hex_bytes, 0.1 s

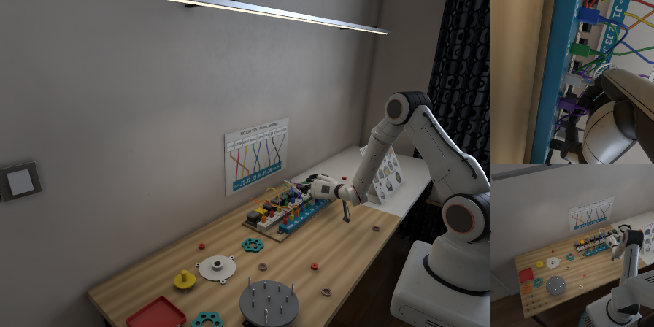R 385 651 1339, 24 42 87, -95 -7 30, 0, tips 23 51 155, 26 79 158, 10 64 89, -14 61 79, -31 59 72. Base. Camera 717, 0 35 94, 100 -1 0

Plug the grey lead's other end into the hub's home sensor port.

800800800800800800FFF800800800800800800800800800800800800800800800800800800
